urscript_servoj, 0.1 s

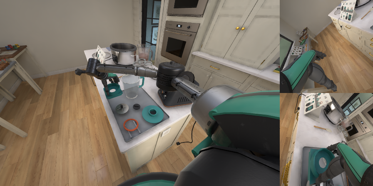R joints 82 21 -84 74 43 -94 84, 602 -126 156, -6 -10 -99, 82 -58 1, 96, tips 16 -13 123, 22 106 124, 4 105 125, -12 101 122, -28 99 105. L joints 30 78 9 113 80 -95 21, 411 406 375, 0 0 -100, -100 0 0, 96, tips 15 12 123, 21 -106 124, 4 -106 125, -13 -107 122, -28 -104 102. Torso joints 384. Base. Head -30 40. Camera 81 -43 537, 65 -38 -65, -50 -87 1
servoj([1.4284, 0.3700, -1.4614, 1.2899, 0.7487, -1.6434, 1.4621]) # right
rq_move(0) # right
set_thumb([0.016, -0.013, 0.123]) # right
set_index([0.022, 0.106, 0.124]) # right
set_middle([0.004, 0.105, 0.125]) # right
set_ring([-0.012, 0.101, 0.122]) # right
set_little([-0.028, 0.099, 0.105]) # right
servoj([0.5239, 1.3675, 0.1537, 1.9659, 1.3895, -1.6587, 0.3578]) # left
rq_move(0) # left
set_thumb([0.015, 0.012, 0.123]) # left
set_index([0.021, -0.106, 0.124]) # left
set_middle([0.004, -0.106, 0.125]) # left
set_ring([-0.013, -0.107, 0.122]) # left
set_little([-0.028, -0.104, 0.102]) # left
set_torso([0.384])
set_base([0.000, 0.000, 0.0000])
set_head([-0.5238, 0.6979])

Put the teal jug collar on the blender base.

servoj([1.4976, 0.3942, -1.4214, 1.4088, 0.8107, -1.7956, 1.4940]) # right
rq_move(20) # right
set_thumb([0.016, 0.024, 0.127]) # right
set_index([0.020, 0.085, 0.129]) # right
set_middle([0.004, 0.094, 0.126]) # right
set_ring([-0.012, 0.098, 0.123]) # right
servoj([0.5266, 1.3696, 0.1525, 1.9660, 1.3913, -1.6590, 0.3585]) # left
set_base([0.000, 0.000, 0.0004])
